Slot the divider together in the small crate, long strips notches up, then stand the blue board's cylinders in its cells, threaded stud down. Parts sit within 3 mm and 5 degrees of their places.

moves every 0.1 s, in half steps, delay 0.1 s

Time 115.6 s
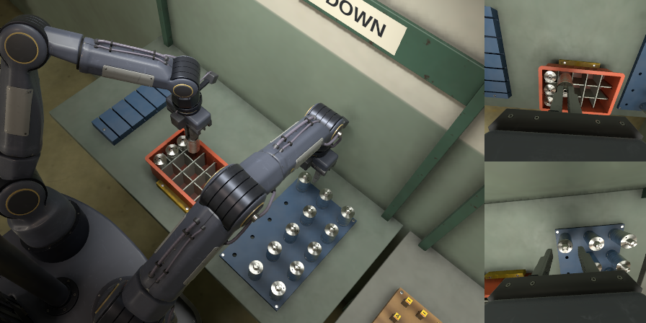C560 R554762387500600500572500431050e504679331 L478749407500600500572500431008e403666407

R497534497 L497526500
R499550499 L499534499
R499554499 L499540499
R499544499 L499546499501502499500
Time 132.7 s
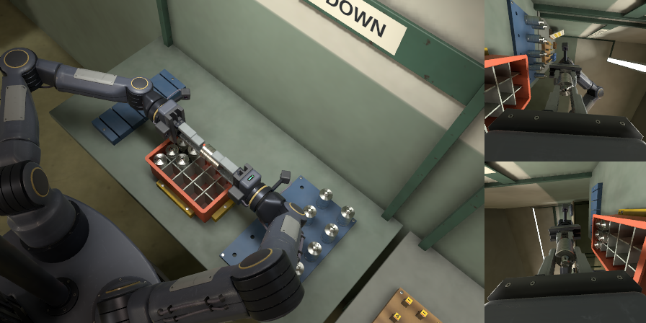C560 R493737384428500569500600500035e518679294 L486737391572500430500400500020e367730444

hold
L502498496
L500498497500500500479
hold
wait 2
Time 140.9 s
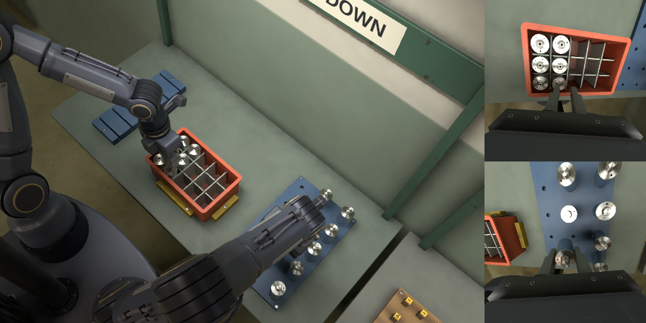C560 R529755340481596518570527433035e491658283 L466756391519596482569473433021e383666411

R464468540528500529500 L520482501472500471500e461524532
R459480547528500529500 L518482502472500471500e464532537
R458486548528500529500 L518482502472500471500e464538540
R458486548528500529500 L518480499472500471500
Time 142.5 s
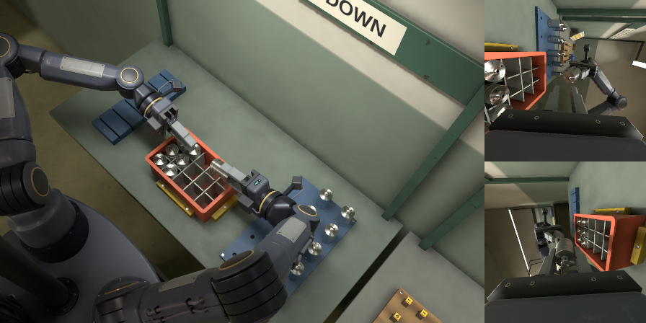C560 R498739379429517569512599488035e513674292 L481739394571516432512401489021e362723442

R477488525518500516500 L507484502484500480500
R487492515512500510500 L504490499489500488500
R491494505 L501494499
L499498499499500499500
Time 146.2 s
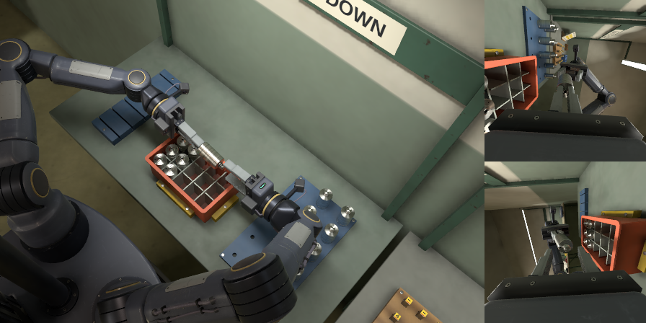C560 R503740376429517568513598488050e514674290 L486738393571521432515402486008e367715442

R536524477471500470500 L501508501526500528500
R535524475472500471500 L501508501526500528500
R535524475472500471500 L501508504526500528500
R535524475472500471500 L501508504528500529500
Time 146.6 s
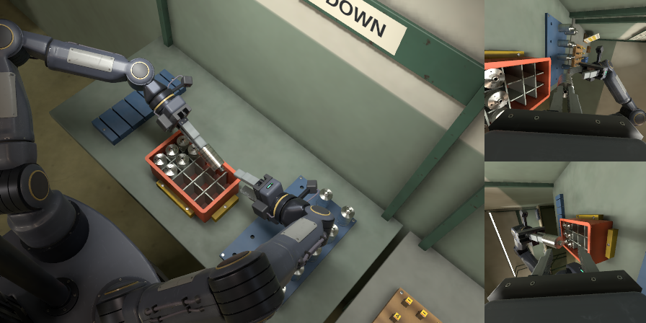C560 R511746371436545562532590469050e508669290 L486741393564547439534412468008e373694435

R537522475471500470500 L500506506528500529500
R539522474471500470500 L498506504528500526500
R537522475472500471500 L500506506528500526500e538446461
R537522473472500471500 L498504507526500528500
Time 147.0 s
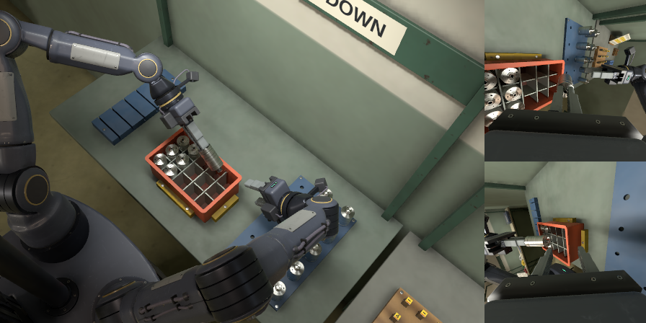C560 R519751366448569550549573452050e504666291 L487742395552570450550428451008e381679425

R537520473472500471500 L497504508526500528500
R540520473471500470500 L497504506528500529500
R537520473472500471500 L497504506529500528500
R540520473472498471500 L498502507529500528500
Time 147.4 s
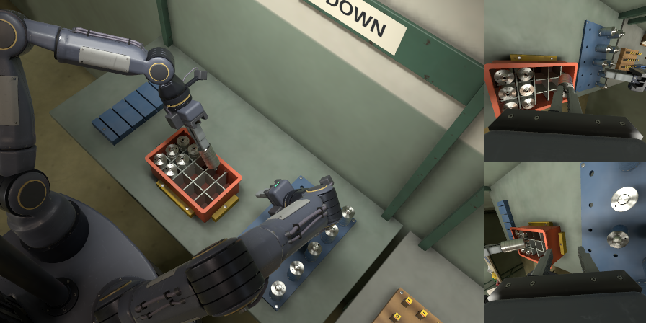C560 R526754361462585537561553441050e501664293 L487743396537585464561448441008e388673420

R539518471472500471500 L497502508526500528500
R540518473471500470500 L497502508526500528500
R539518471471500470500 L496502507526500528500
R537516473472500471500 L496504507526500528500
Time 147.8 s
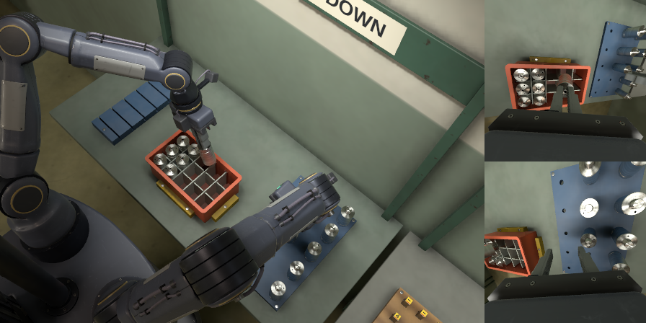C560 R536759355483597516570524433050e498662297 L486744398517597484570477432008e400669412

R535514473475500474500 L496508507525500526500
R529510478481500477500 L496512504521500522500
R522508485486500483500 L496518504515500513500
R509502492492500491500 L496516501508500506500e518510502
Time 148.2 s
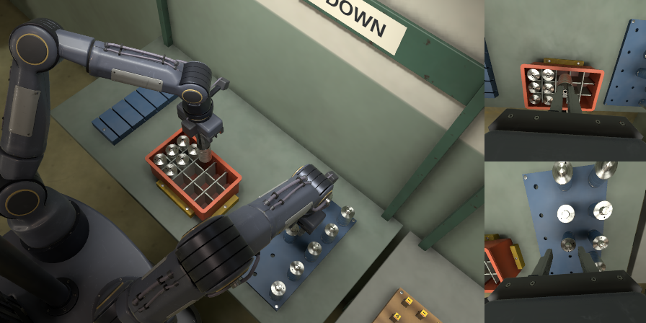C560 R542761351497600503572504431050e497662300 L486747399502600498572497431008e408669409

R503500497 L497508500
R499498499499500499500
hold
hold
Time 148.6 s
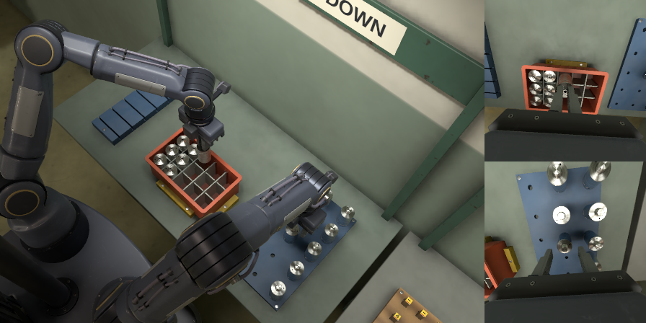C560 R543762350500600500572500431050e497662302 L486749400501600500572500430008e410670409

R499510501 L496508498499500501500
R499526501 L496520498
R499544501 L497534500
R499554501 L497538500
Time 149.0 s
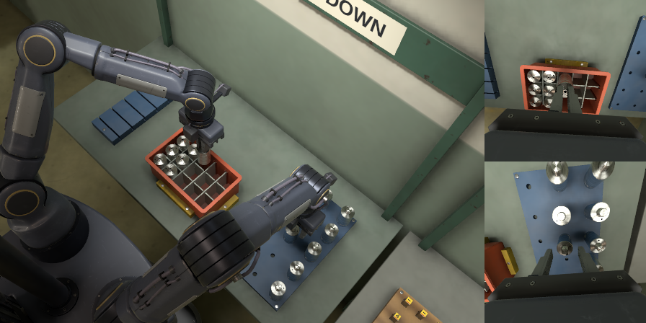C560 R543767350500600500572500431050e499663304 L486753400500600500572500431008e411671410

R497548500 L497542500
R497536497 L497546500
R499516499 L497546500
L499540499
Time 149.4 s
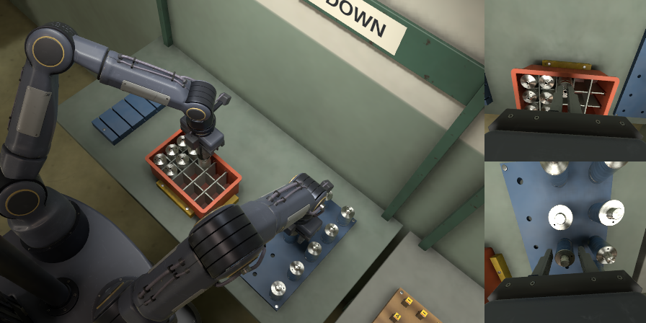C560 R543775350500600500572500431050e502666307 L486762400500600500572500431008e414674411

L499528499
L497516500
L497506500
hold
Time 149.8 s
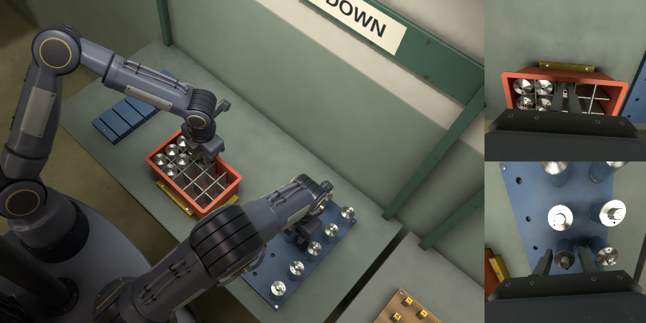C560 R543775351500600500572500431050e502666307 L486767400500600500572500430008e415675412

hold
R499500499500500500460 L499500499500500500510
R499500499500500500460 L499500499500500500505
R497498500500500500460
R497498500500500500460
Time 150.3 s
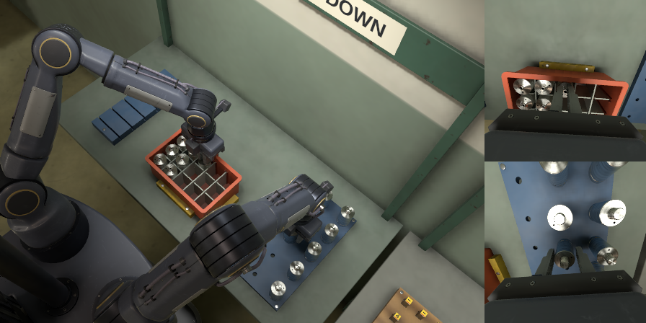C560 R543775351500600500572500431035e502666307 L486767400500600500572500430018e415675411

hold
hold
hold
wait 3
R497484500501500501500 L499488499
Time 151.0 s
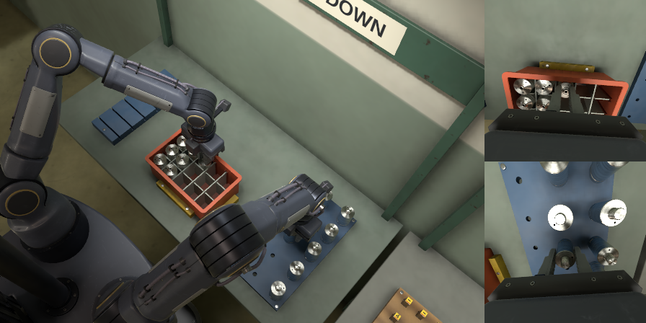C560 R543775351500600500572500431035e502666307 L486766400500600500572500430014e415675411

R497468500503500503500 L499474499497500497500
R496444501512500510500 L499456496492500488500
R493426504518500519500 L500450494482500481507
R490414507523500525500 L500460492475500474500
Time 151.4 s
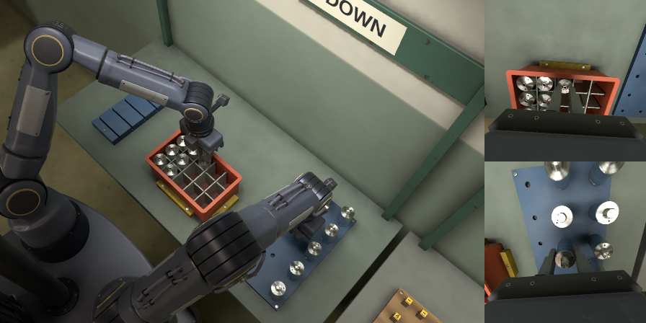C560 R543768351495600505572507431035e500664303 L486761399504600496572494431013e412673411

R487412510526500528500 L500472494472500471500e438504534
R476428515528500529500 L497480494472500471500
R464450523528500529500 L497482491472500471500
R454468530528500529500 L497484491472500471500
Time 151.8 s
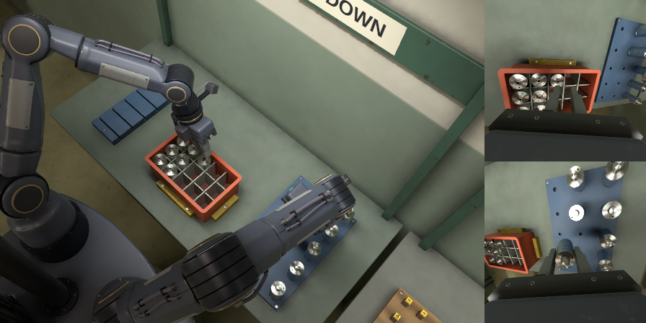C560 R538751354473593526567537436035e500663293 L486755398526593475567464435020e397674418

R447480534528500529500 L496482493472500471500
R443486535528500529500 L497480494472500471500
R443486535528500529500 L496480493472500471500
R444484534528500529500 L496482493472500471500
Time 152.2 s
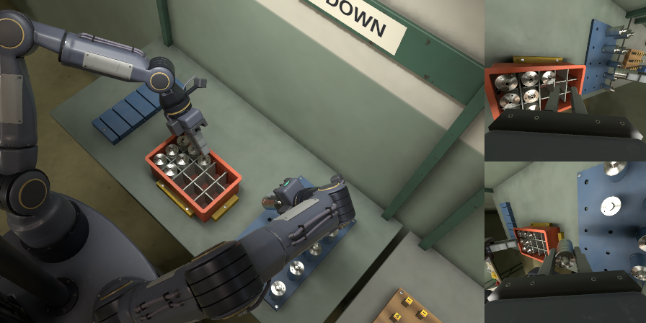C560 R527748362456579543557562445035e501664291 L486751396544579458557439445020e386678425

R444484534528500529500 L496482493471500472500e452558545
R444484534528500529500 L496480493471500472500
R444484534528500529500 L496478493472500471500
R447482534528500529500 L494478494474500470500
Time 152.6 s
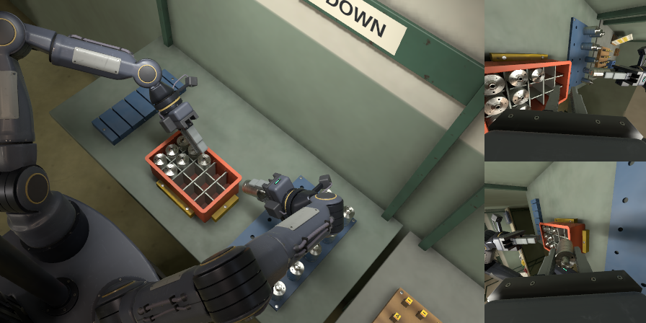C560 R516745369442558556542581459035e505666290 L485747395558559444543419459020e376690433

R445482533528500529500 L494478494471500470500
R445482533528500529500 L494476497471500470500
R448480530526500528500 L494476497472500471500
R448480530528500529500 L493476496472500471500
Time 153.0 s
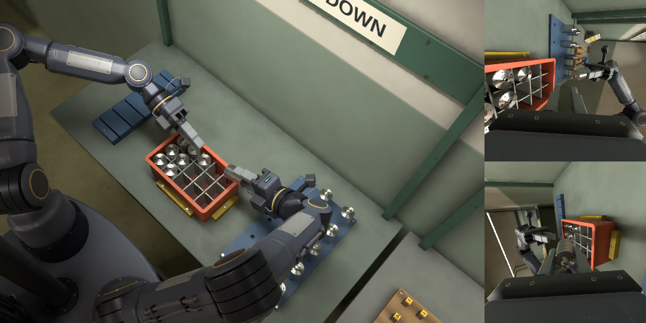C560 R505741376432534565524594477035e509670291 L484742395568533435524406477020e368709440

R448482530528500529500 L493478496472500471500
R451482530526500528500 L493478496474500472500
R457484524523500525500 L493480496477500475500
R468488516517500517500 L494484497483500483500
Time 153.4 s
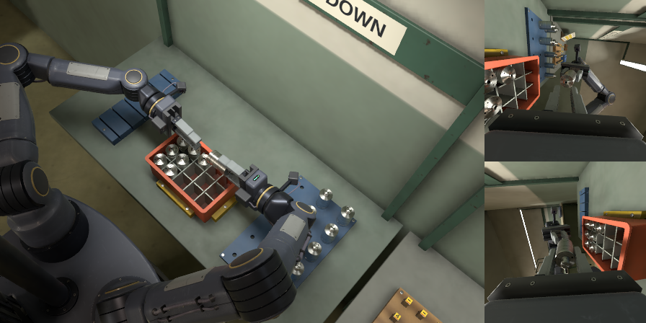C560 R496738383428507569505600495035e516676293 L483738394572507431505400495020e363729443

R480492508511500512500 L496490498489500488500
R490494504
hold
hold
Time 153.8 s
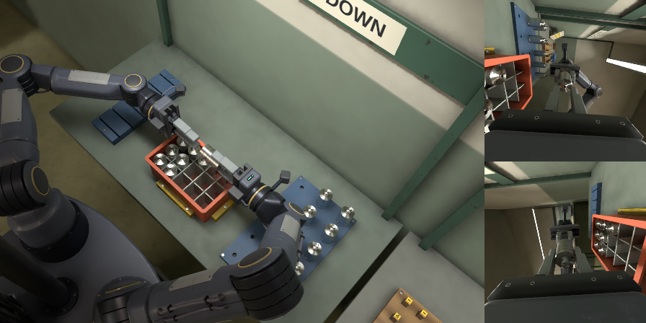C560 R493737384428500569500600499035e518678294 L483737394572500431500400500020e362735443

hold
L507498490
L516498482
L519500476
L516500479
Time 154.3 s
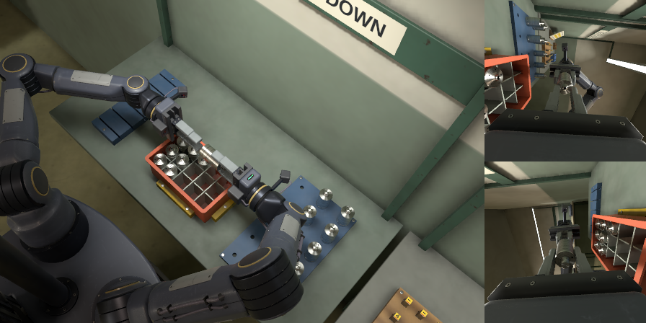C560 R493737384428501569500600499035e518678294 L485737392572500431500400500020e366735444

L512498486
L509498489
hold
hold
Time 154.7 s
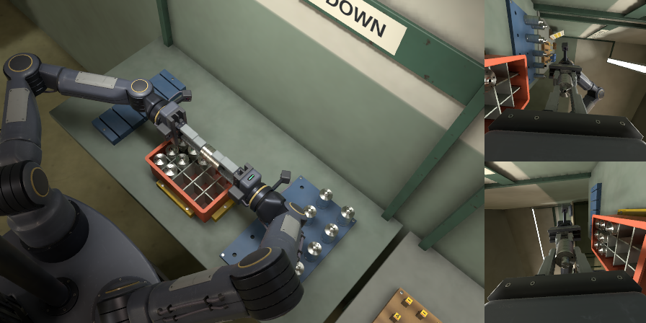C560 R494737384428501569500600499035e518678294 L487737390572500431500400500021e368735444

L500498497500500500479
hold
hold
hold
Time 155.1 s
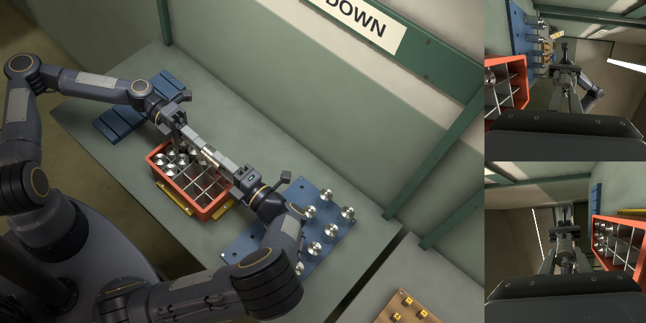C560 R494737384428501569500600499035e518678294 L487737390572500431500400500008e368735444

hold
hold
R494500500500500500515
hold
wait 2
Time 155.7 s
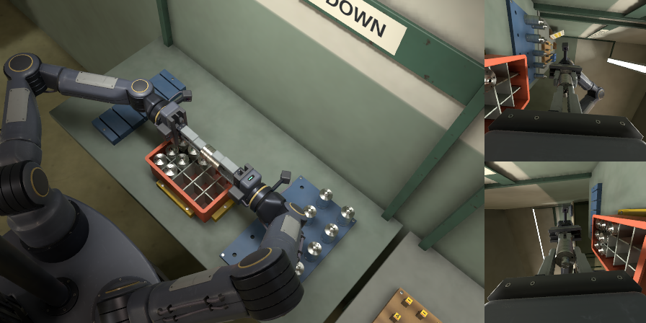C560 R493737384428500570500600500035e518679294 L487737390572500431500400500008e368735444

hold
hold
R504498493 L494498503
R515498483 L486498511501500501500e489502497
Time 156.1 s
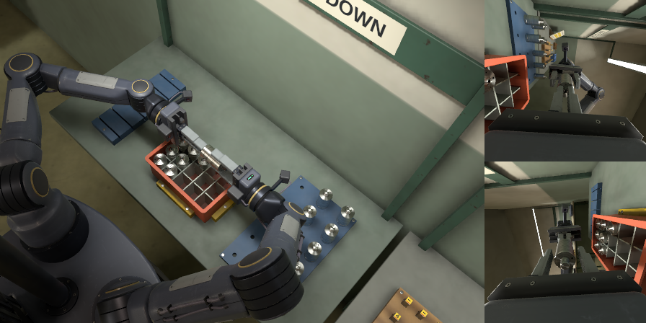C560 R493737384428500569500600500050e518678294 L488737390572500431500400500008e368735444

R530504474497500494500 L481500512507500507500
R546512467489500486500 L484504507517500515500
R553518469481500480500 L493508498523500522500
R551520479475500474500 L497508494525500526500
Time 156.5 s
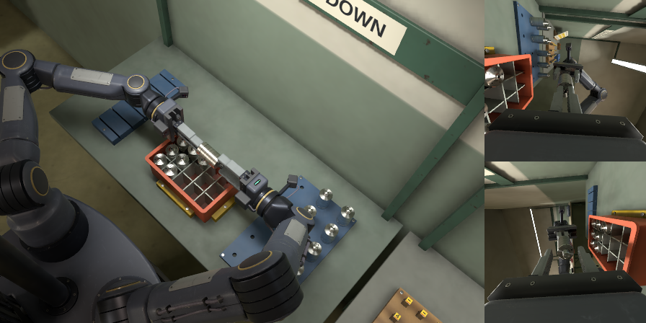C560 R500739379428508569506600495050e516676291 L485738392572511431508401493008e366723443

R547524486472500471500 L496508496526500528500
R547524488472500471500 L494508497526500528500
R546524487472500471500 L494506497528500529500
R546522487472500471500 L494506497528500529500
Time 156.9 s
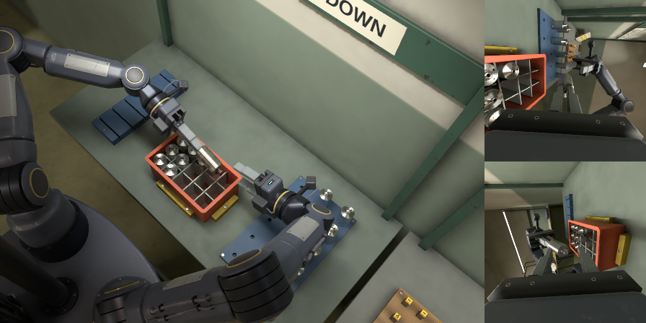C560 R509743376432532566523595478050e513672292 L484740391568534435525406476008e368705440

R547522486472500471500 L494506497528500529500
R547524486472500471500 L493508498526500528500
R548524484471500470500 L493508498526500528500
R548522484473500468500 L492506497526502528500
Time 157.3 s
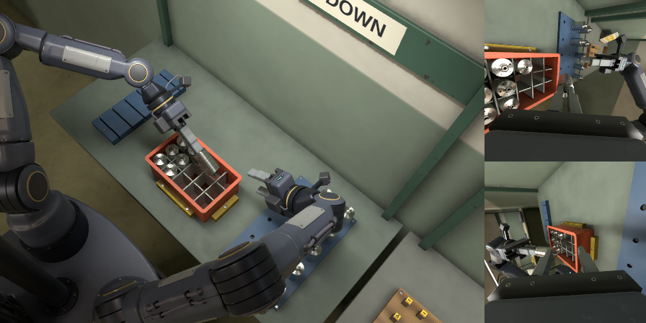C560 R521749373442560555543580458050e509669295 L483742391556562446545422457008e376681427

R548520484474500470500 L492504500526500528500
R548520484472500471500 L492504500529500528500
R549522484472500471500 L490504501529500528500e536466463
R551520484471500470500 L490504498528500529500
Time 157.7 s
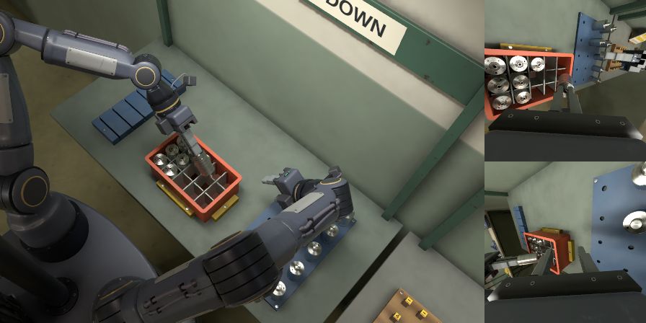C560 R531753370457580541558560445050e507668299 L482743391542582460559442443008e384671418

R550518483471500470500 L490502501526500528500
R550518483472500471500 L490502501526500528500
R550518483474500470500 L490502501526500528500
R550518483474500470500 L490502501526500528500
